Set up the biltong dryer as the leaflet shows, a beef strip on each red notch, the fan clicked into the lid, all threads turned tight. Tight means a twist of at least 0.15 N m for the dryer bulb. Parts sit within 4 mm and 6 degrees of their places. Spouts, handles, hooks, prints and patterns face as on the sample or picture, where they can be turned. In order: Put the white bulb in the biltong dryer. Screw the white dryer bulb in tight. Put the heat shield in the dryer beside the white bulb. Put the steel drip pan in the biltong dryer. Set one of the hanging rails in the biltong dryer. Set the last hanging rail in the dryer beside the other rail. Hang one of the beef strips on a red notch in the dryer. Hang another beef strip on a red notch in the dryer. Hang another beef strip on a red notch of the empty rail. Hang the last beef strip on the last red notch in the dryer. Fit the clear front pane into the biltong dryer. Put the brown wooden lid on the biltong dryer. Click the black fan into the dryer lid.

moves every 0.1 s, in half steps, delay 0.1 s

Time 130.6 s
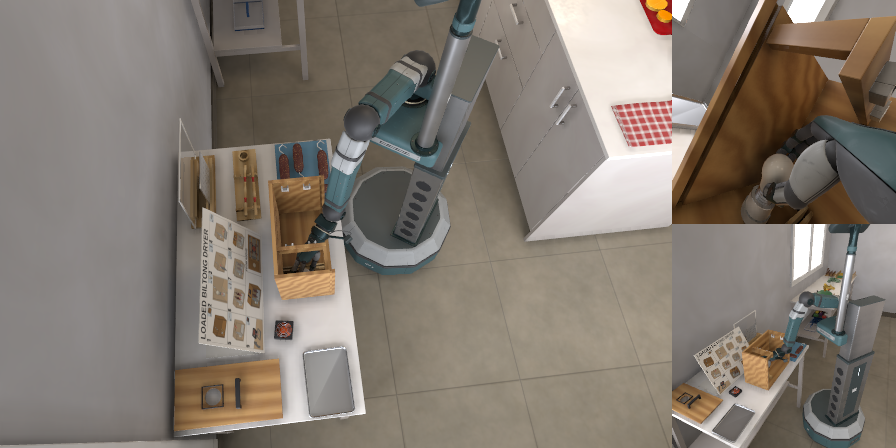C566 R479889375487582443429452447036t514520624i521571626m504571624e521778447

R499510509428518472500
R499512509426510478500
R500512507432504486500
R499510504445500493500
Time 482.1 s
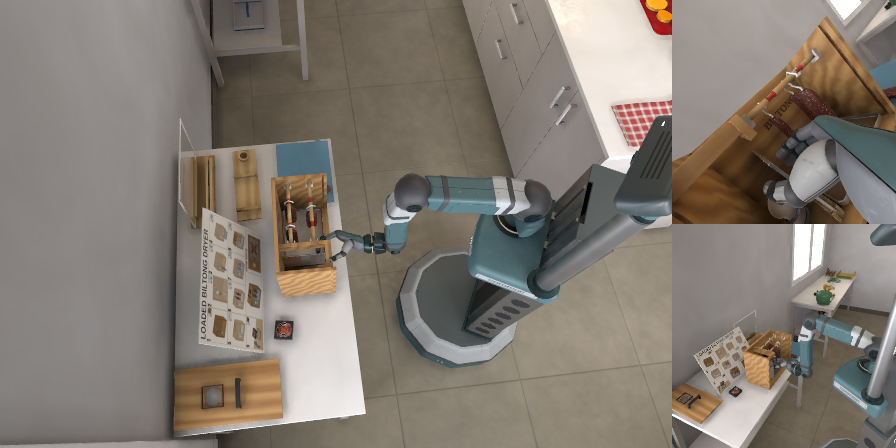C566 R495875388422507438438505578033t515522624i521571625m504571625e554785398

hold
R499500502t500504500i500496500m500495500
R499500504
Rt500504500i500496500m500495500
R499500504t500504500i500496500m500495500
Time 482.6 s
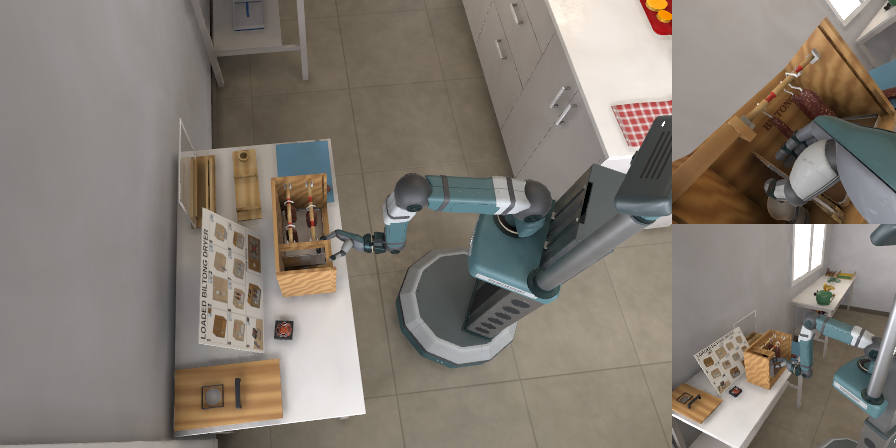C566 R495875388422507438438505578027t515526624i521568625m504567625e554785398

R499500504i500496500m500495500
R499500504t500503500i500496500m500495500
R499500504500500500500t500504500i500496500m500495500
R499500504i500496500m500495500
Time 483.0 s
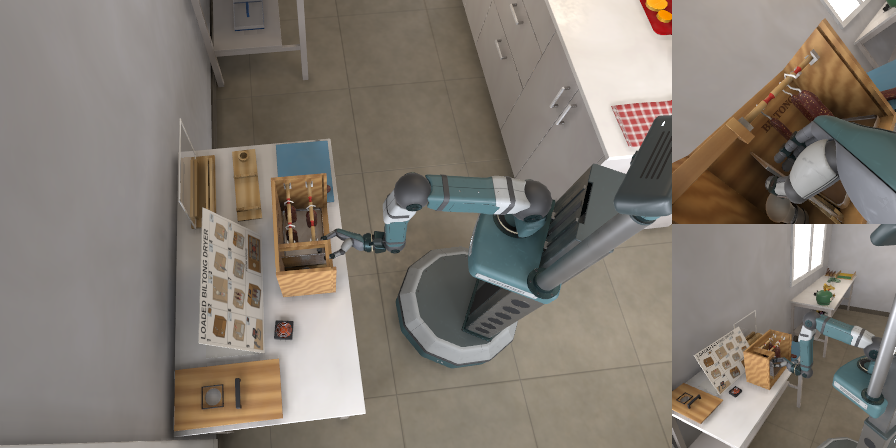C566 R495875389422507438439505579017t515529624i521563625m504561625e554785399

R502500504500500500500t500504500i500496500m500495500
R502500504t500504500i500495500m500495500
R499500504500500500500t500504500i500495500m500495500
R499500504t500504500i500495500m500494500
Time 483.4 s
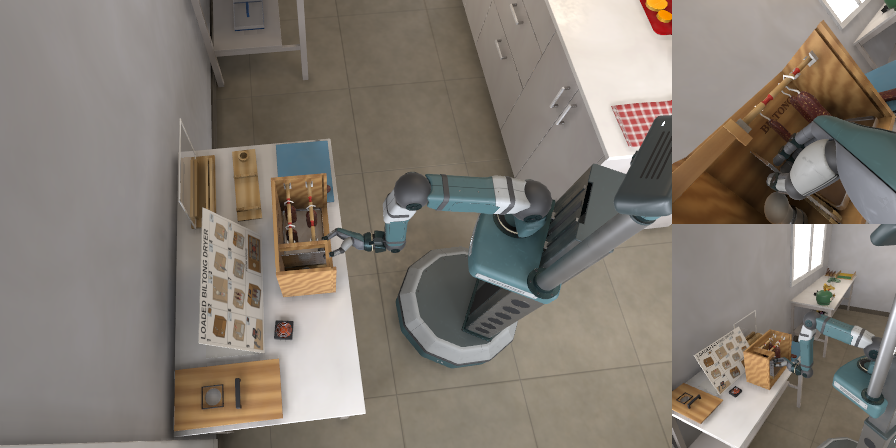C566 R495875390421507439439505579009t515533624i521558625m504556626e554785399

R499500504500500500500t500499500i500495500m500500499
Ri500495500
R499500502500500500500t500505498i500499499m500496498
Rt500507498
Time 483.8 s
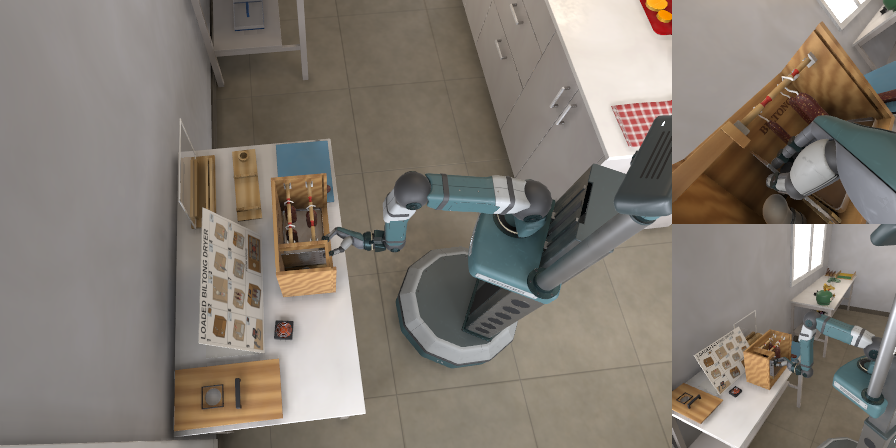C566 R495875391421507439439505579007t515532625i521553626m504555625e554785400

hold
Rt500506499
Ri500499500m501497499
hold
Rt500505499
R500500500t500504499
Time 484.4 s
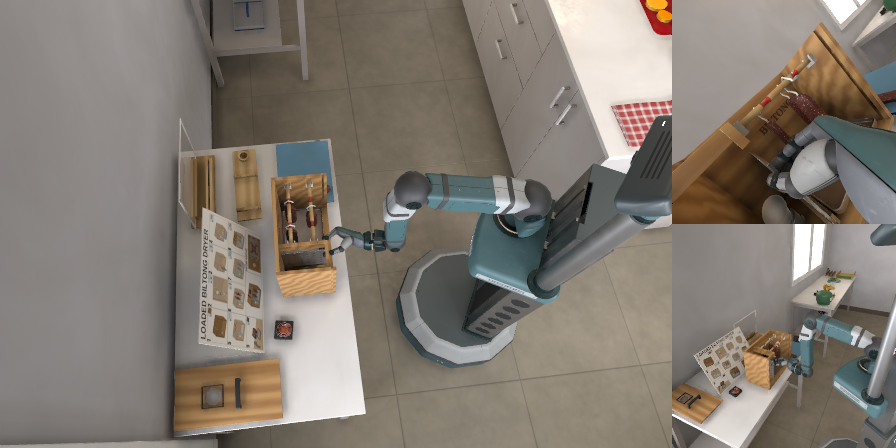C566 R495875391421507439440505580005t515533625i521553625m504554626e554785400

Ri500501500
R500500500t500503499
R500500500
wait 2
Rt500498500m500501500
Rm500501500
Rm500500501
Rt500498500m500499500
R500500500500500500500t500498500m500499500
Rt500498500
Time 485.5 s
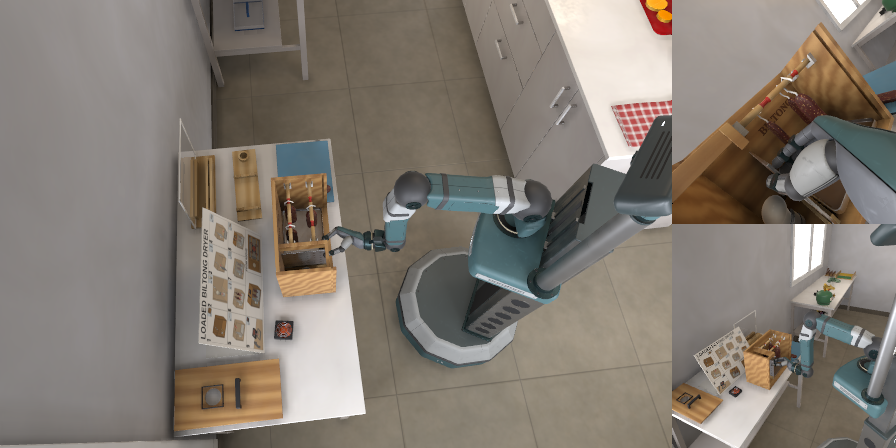C566 R495875391421507439440505580009t515530625i521554625m504554626e554785400

Rt500498500
Rt500498500
Rt500498500
Rt500498500
Rt500498500
Rt500498500
Rt500498500i500501500m500501500
Rt500498500
Rt500498500
Rt500498500m500501500
Rt500498500i500501500
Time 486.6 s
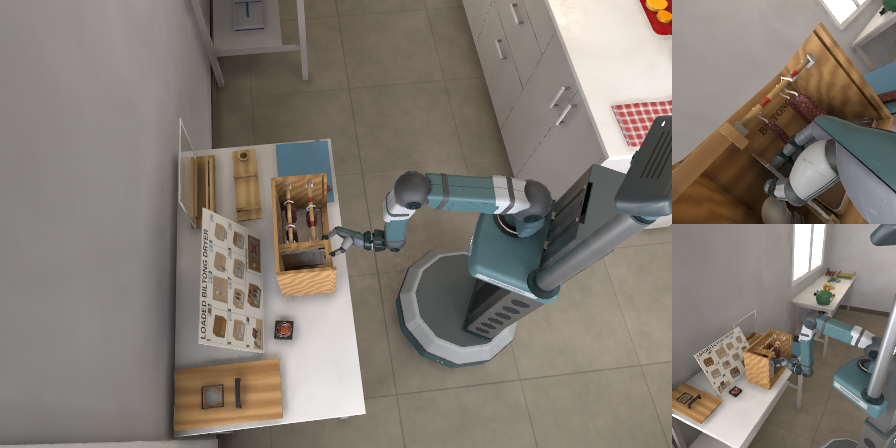C566 R495875391421507439440505580016t515524625i521555625m504555626e554785400

Rt500498500
Rt500498500m500501500
Rt500498500
Rt500498500i500501500
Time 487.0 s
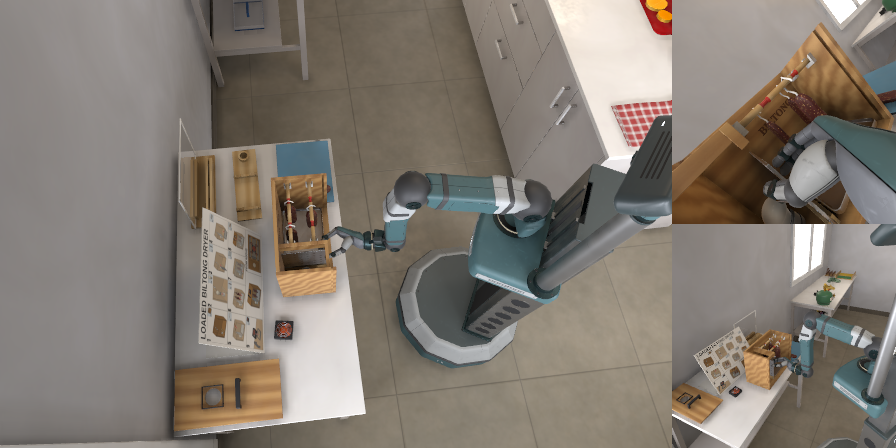C566 R495875391421507439440505580019t514522625i521556625m504556626e554785400

Rt499498500m500501500
hold
hold
Rt500499500i500501500m500501500
hold
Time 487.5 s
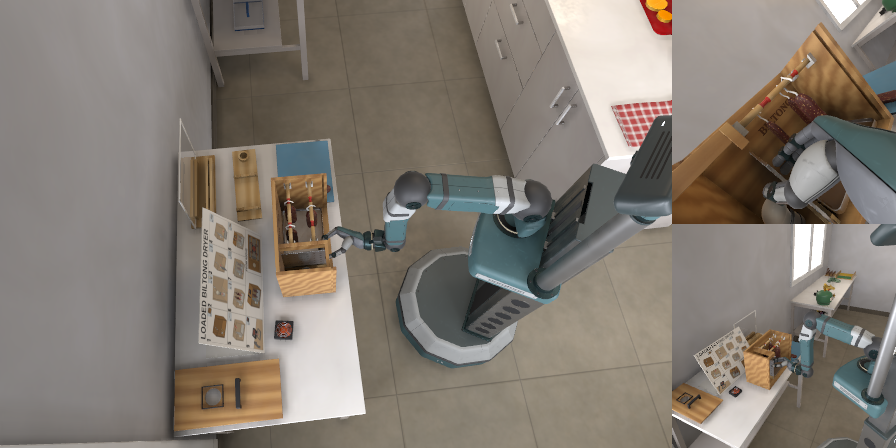C566 R495875391421507439440505580021t514520625i521557625m504557626e554785400

hold
R511500502m500501500
R522500503i500501500
R528498504
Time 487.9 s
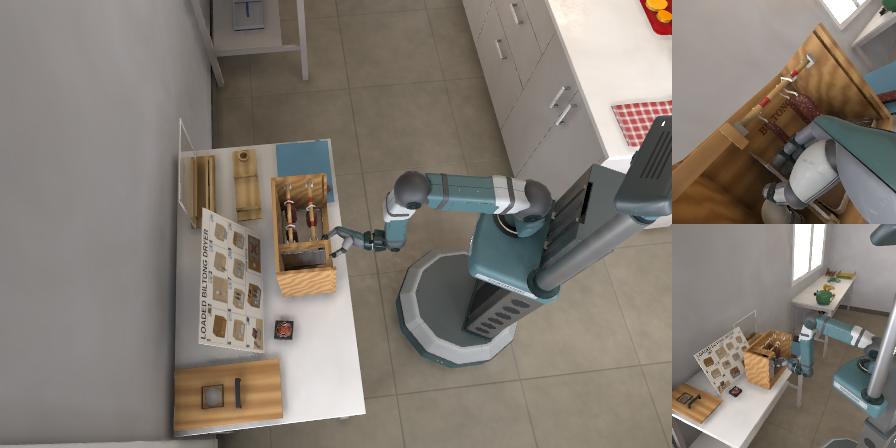C566 R496876391421507440440505580023t514520625i521558625m504557626e554785400

R532498506500502500500m500501500
R544498510
R553498514500502500500i500501500
R549496513499502502500m500501500
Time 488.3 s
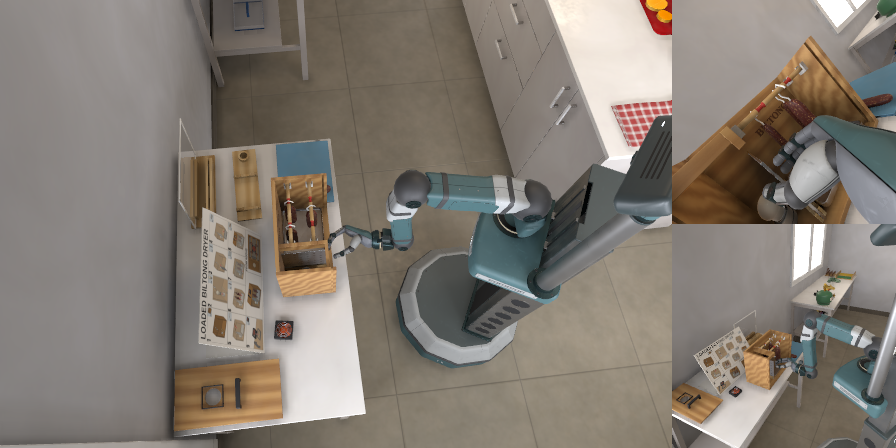C566 R505875393420508441441505580024t514520625i521559625m504559626e554785402

R535498509499502502500
R517500504
R504500501i500501500m500501500
hold
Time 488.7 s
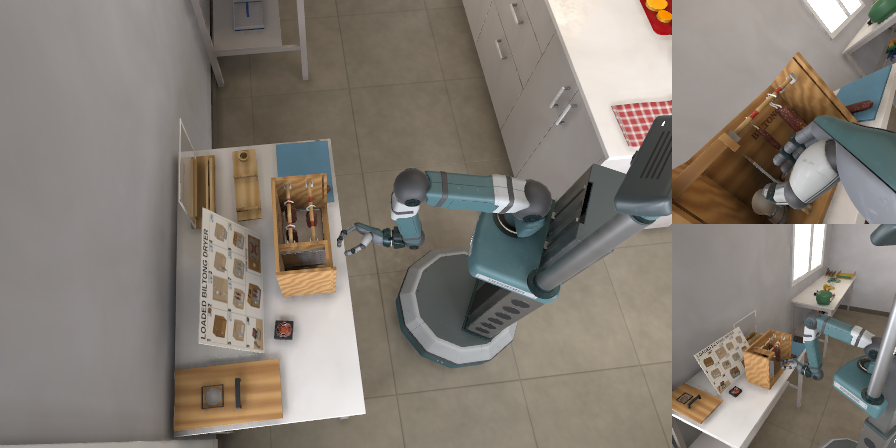C566 R511875395419507442442505581025t514520625i521559625m504559626e554786402

hold
R497506512499502502500t501505500i500509501m500510500
R491512528499506504500
R484522549497510508500m500508499
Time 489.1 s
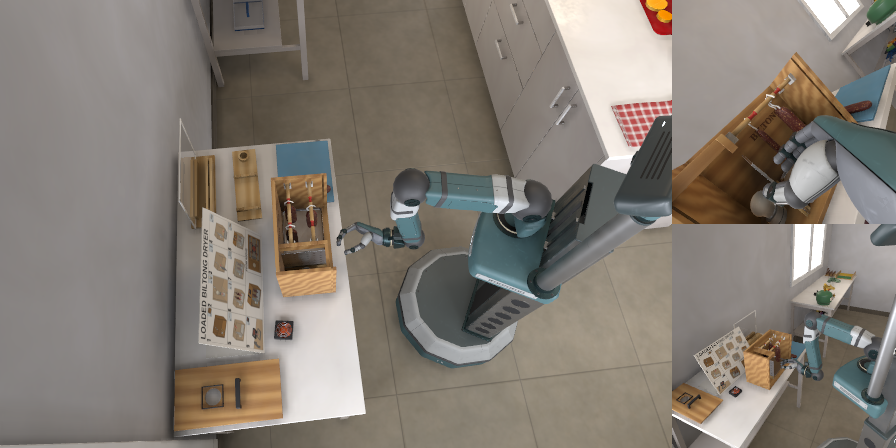C566 R510876397418506443443505582028t514521625i521564625m504564626e554786403

R479530565496514509500i500503500
R474538579497516512500
R473540585498518513500
R476536580498516513500
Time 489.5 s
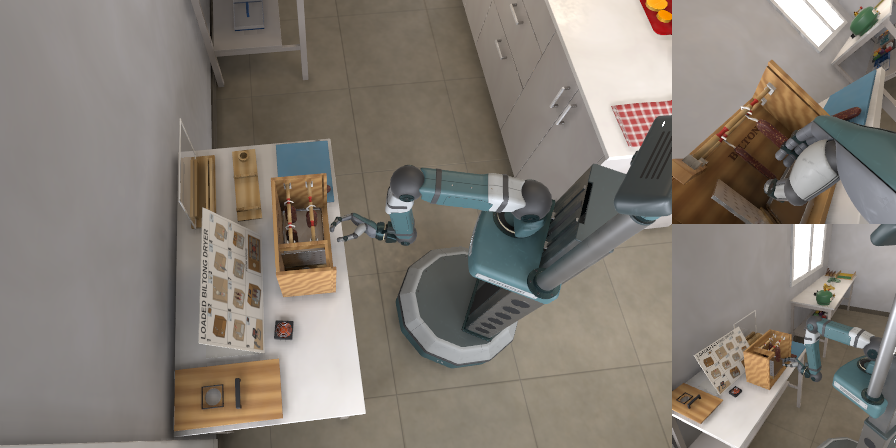C566 R504883413412497453453502588030t514524625i521569626m504570625e554799414

R480530566498514511500
R488520547498510506500
R492512531
R496506517
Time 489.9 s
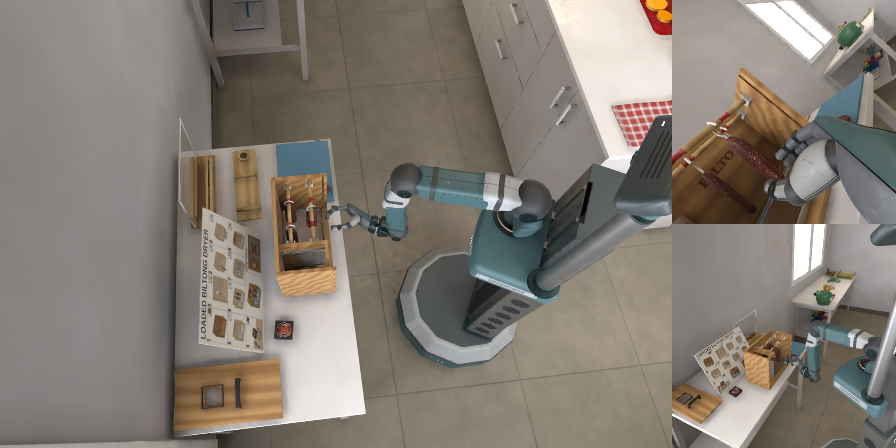C566 R501888424409491459459500591030t514524625i521569626m504570625e555807419

R500502507500502500500
hold
hold
R487498501500500500500
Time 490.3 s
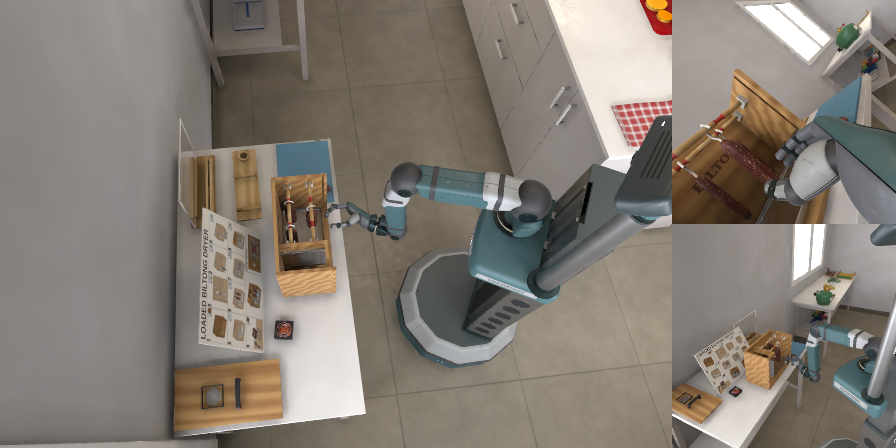C566 R501888424409491460460500591030t514524625i521569626m504570625e555807420

R472498503
R462498504500498500500
R461500501
R463498497500498500500
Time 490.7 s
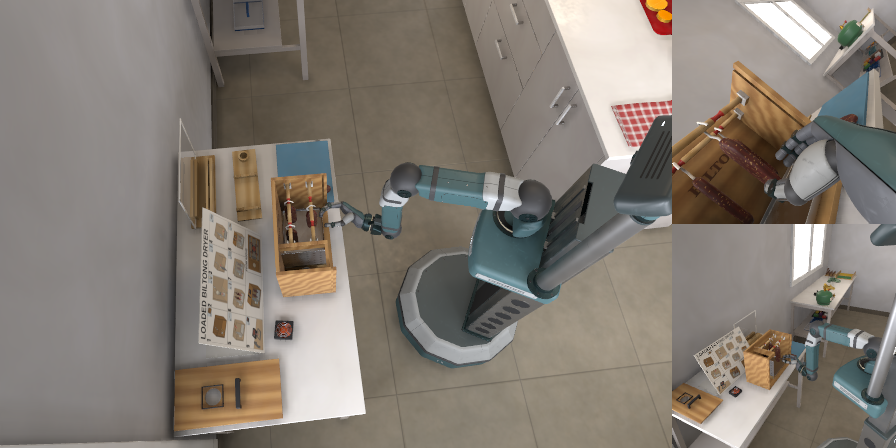C566 R494888425409491459459500591030t514524625i521569626m504570625e555807419

R467498492500498500500
R472498491500498500500
R478498490500498500500
R487498494
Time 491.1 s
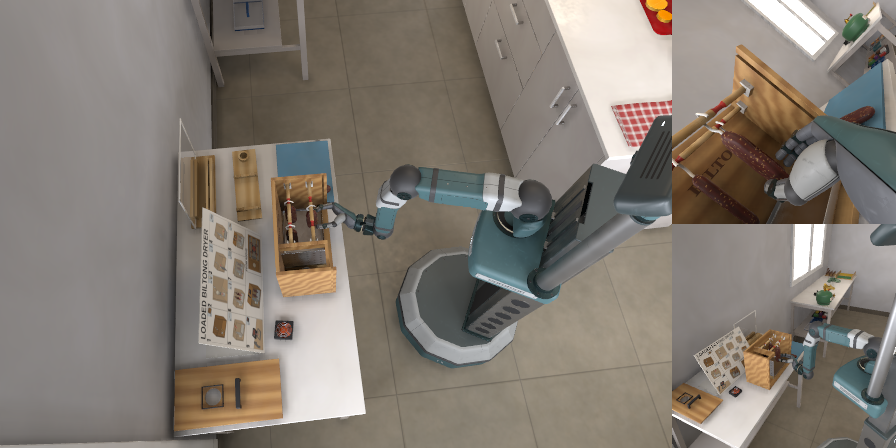C566 R487887423410491457457500590030t514524625i521569626m504570625e555807418

hold
hold
Rt501506500i500494500m500496500
hold
Ri500494500m500496500
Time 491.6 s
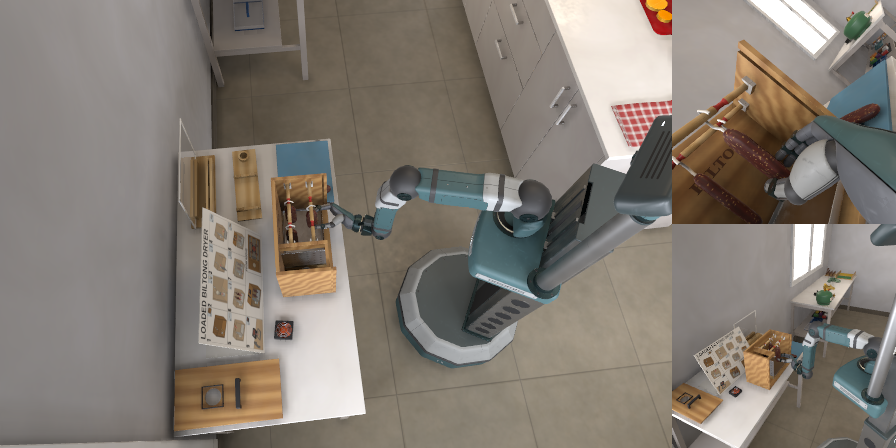C566 R487887423410491457457500590023t515528625i521565626m504567625e555807417

R500500500500500500500t500505500i500493500m500495500
Rt500504500i500494500
Rt500504500i500493500m500495500
Rt500500499i500498499m500495500
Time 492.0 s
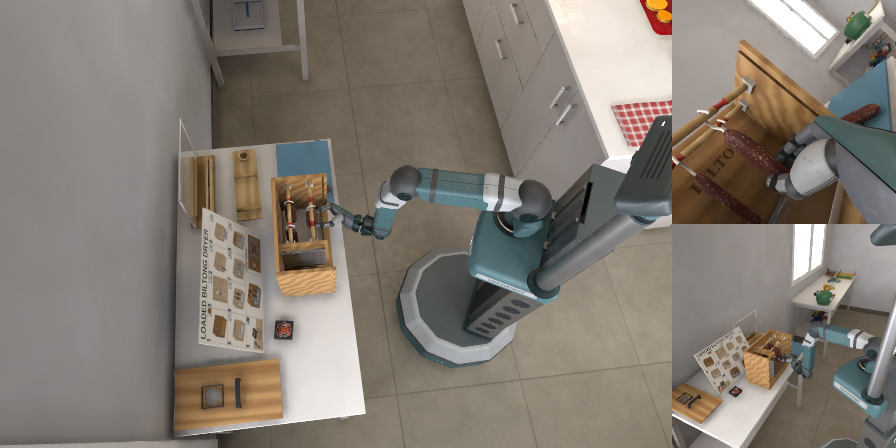C566 R487887423410491457457500590014t515532625i521560626m504562625e555807417

Rm500495500
Rt500500499m500495500
Rt500505499i500496499m500501500
Rt500510498i500493498m500500499
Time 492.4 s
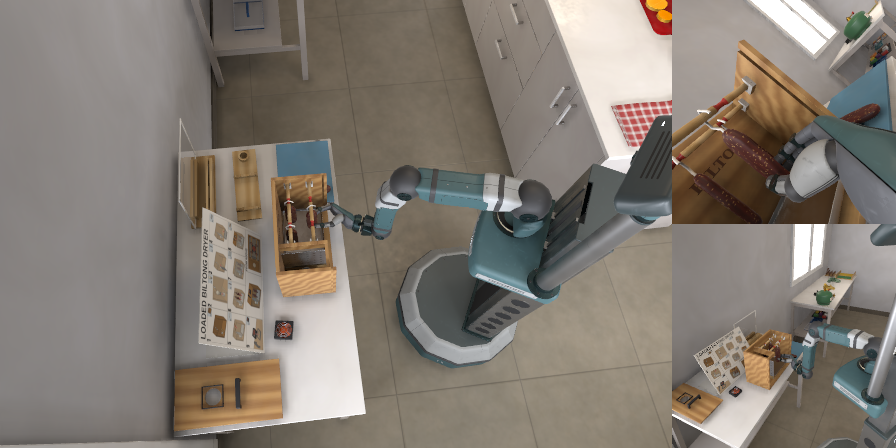C566 R487887423410491457457500590013t515530624i521559625m504558626e555807417

Rt501515496i499491497m500499498
Ri499491497m500497498
Rt501512497i499490497
hold
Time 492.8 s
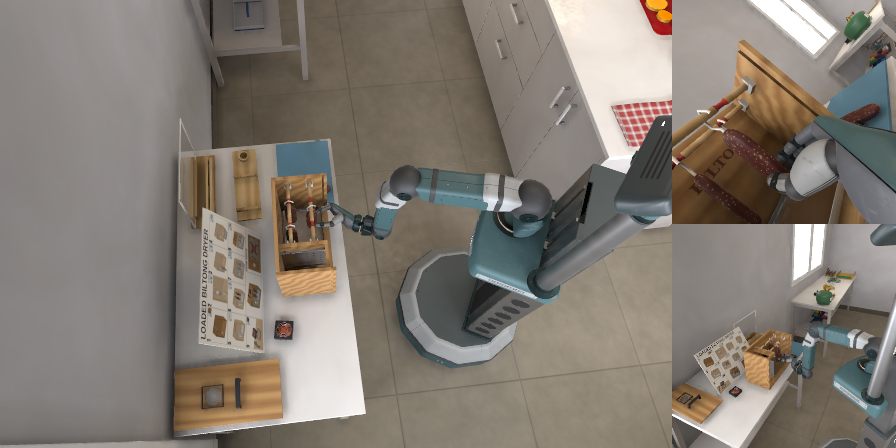C566 R487887423410491457457500590011t515533624i521558626m504559625e555807417

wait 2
R496488499502500501500
R491476499
R486474496503498499500
R481480492503498495500
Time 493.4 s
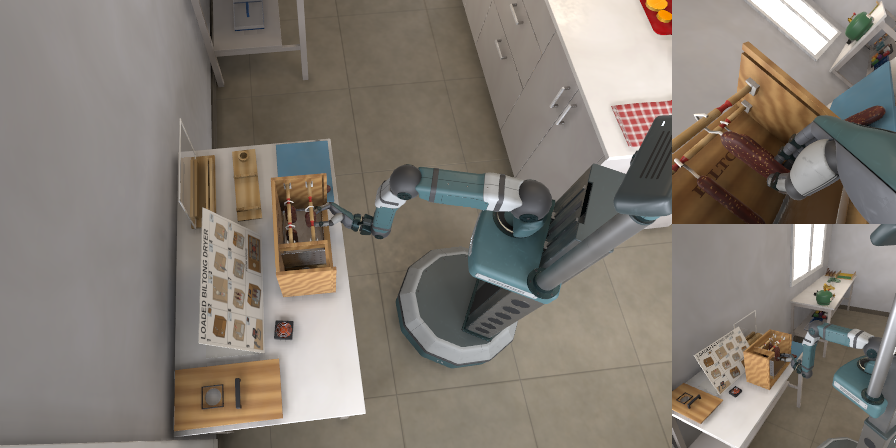C566 R486884423410491457457499590011t515533624i521558626m504559625e554804417

R483500493506498492500
R491522496505500489500
R502540501505500489500
R516546505504502491500
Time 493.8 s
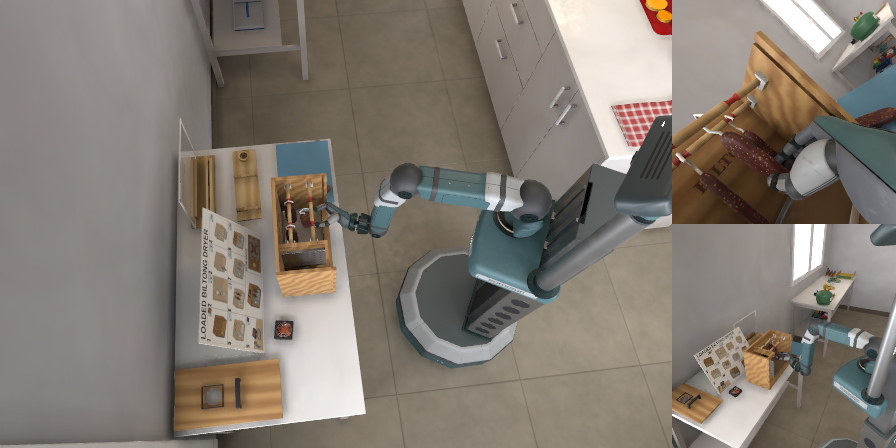C566 R483886421410498456456499590011t515533624i521558626m504559625e554804416

R534538513502504494500
R553520518501506496500
R571508516499506497500
R583500509498506499500
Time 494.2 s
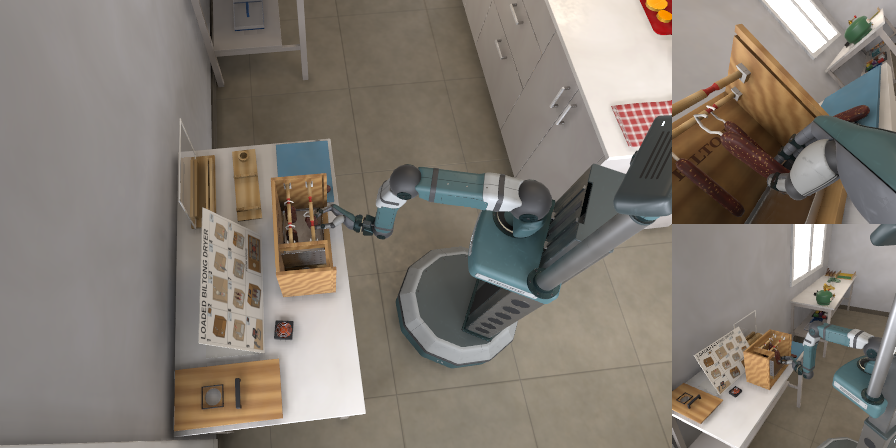C566 R491893424409503459459500591011t515533624i521558626m504559625e555806419

R585498506499506502500
R580500505499506502500
R563500503
R539500502499502502500
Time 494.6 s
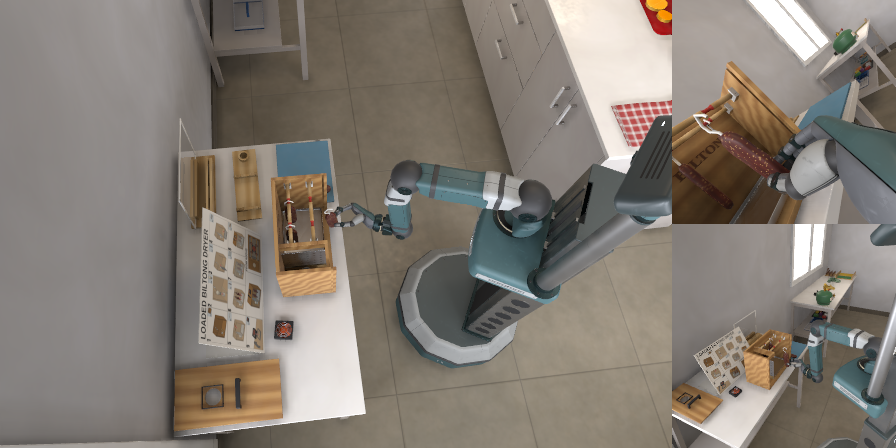C566 R509893426407503462462501593011t515533624i521558626m504559625e556807422

R519500500
hold
hold
hold
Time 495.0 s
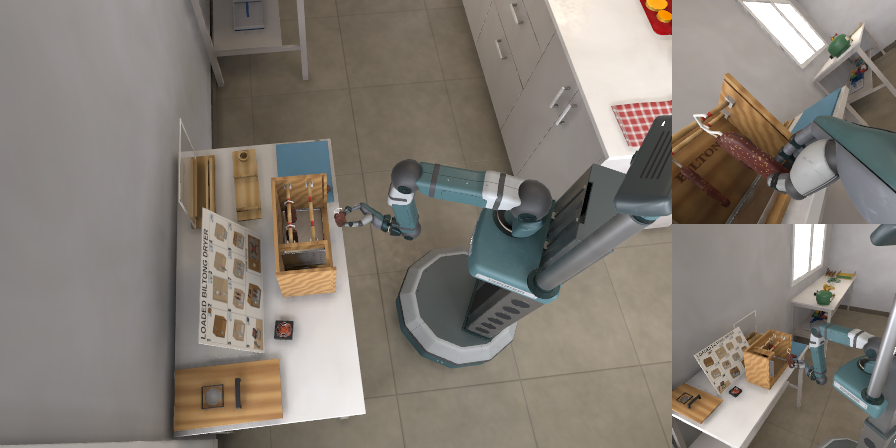C566 R513893426407502463463501593011t515533624i521558626m504559625e556808423

R512500515500504500500
R526500534500510500500
R542500556500516500500
R556500575499520502500
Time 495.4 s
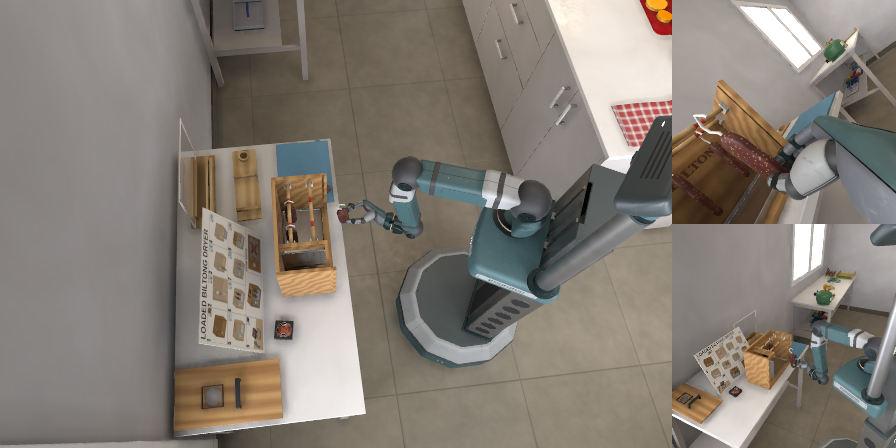C566 R516893431406502467467500594011t515533624i521558626m504559625e557808425

R567500587499526502500
R571500595500528500500
R572498598500530500500
R573500596499530502500
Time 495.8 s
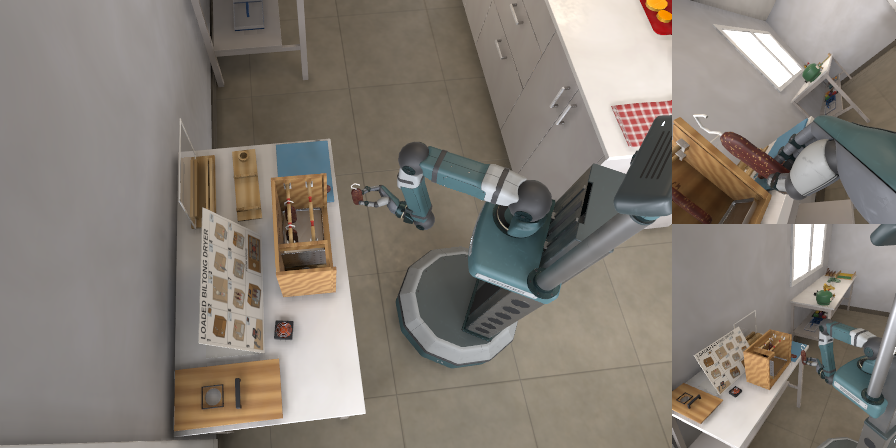C566 R532893453401502488488501599011t515533624i521558626m504559625e565810443

R573500596499530502500
R572500598500530500500
R575498597500530500500
R580498593500530500500
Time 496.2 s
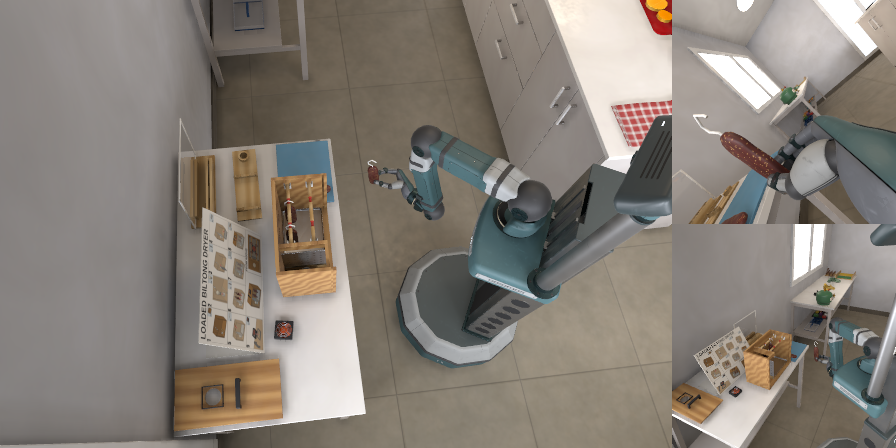C566 R545893471400501508508501600011t515533624i521558626m504559625e573811455

R584500591500530500500
R587500586499530502500
R590500581499530502500
R594498576500530500500t503511497i500489496m500498500
